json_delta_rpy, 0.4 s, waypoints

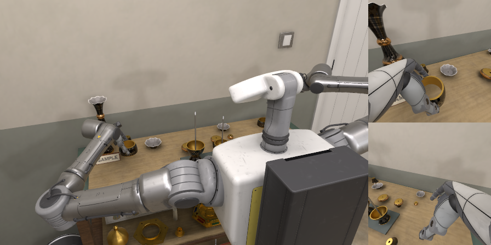R 531 -323 1036, 0 50 -87, 100 0 0, 59, tips 10 0 134, 16 102 136, 7 47 80, -11 44 71. L 632 358 890, -2 -50 -87, -100 3 0, 51, tips 11 -6 134, 16 -96 135, 7 -48 67, -11 -47 60. Base. Camera -466 381 1593, 85 -23 -48, -27 -96 -3

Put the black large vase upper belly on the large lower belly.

{"right": {"position": {"x": -0.1, "y": -0.3, "z": 0.0}, "grip": 0.56, "thumb": {"thumb_x": -0.3, "thumb_y": 0.2, "thumb_z": 0.0}, "index": {"index_x": 0.1, "index_y": 0.5, "index_z": -0.1}, "middle": {"middle_x": 0.0, "middle_y": 0.0, "middle_z": -0.2}, "ring": {"ring_x": 0.0, "ring_y": 0.0, "ring_z": 0.1}}, "left": {"position": {"x": -26.1, "y": -48.2, "z": 81.0}, "rotation": {"roll": -0.1, "pitch": 0.0, "yaw": -4.5}, "grip": 0.34, "thumb": {"thumb_x": 1.9, "thumb_y": -31.6, "thumb_z": -3.2}, "index": {"index_x": 1.9, "index_y": 30.5, "index_z": -3.0}, "middle": {"middle_x": 0.0, "middle_y": 0.1, "middle_z": 0.3}, "ring": {"ring_x": 0.0, "ring_y": 0.1, "ring_z": 0.1}}}
